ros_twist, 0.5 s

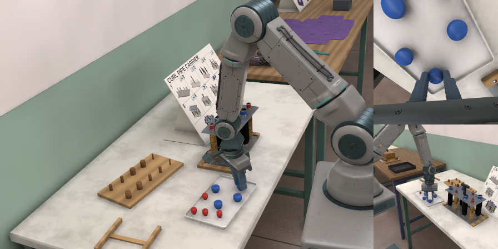R 409 -154 28, -10 -10 -99, 73 -69 0, 25. Base. Camera 62 1058 906, 35 -82 -46, -94 -34 -10

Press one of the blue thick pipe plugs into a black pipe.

twist: {linear: {x: 0.028, y: -0.046, z: 0.204}, angular: {x: 0.00, y: 0.00, z: 0.01}}
gripper: {position: 0.015}
cmd_vel: {linear: {x: 0.000, y: 0.000}, angular: {z: 0.000}}
